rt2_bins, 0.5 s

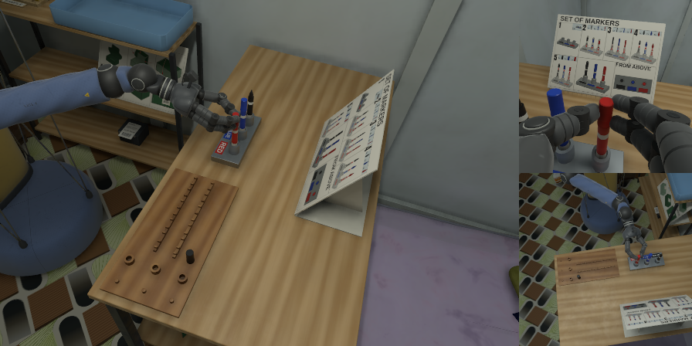R 903 68 158, 95 10 -31, 11 -99 2, 11, tips 0 -18 175, 15 17 178, -15 16 177. Base. Camera 1149 -723 886, -12 64 -76, 96 28 8

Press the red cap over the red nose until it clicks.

0 128 128 128 128 128 128 255 128 128 128 128 128 128 128 128 128 128 128 128
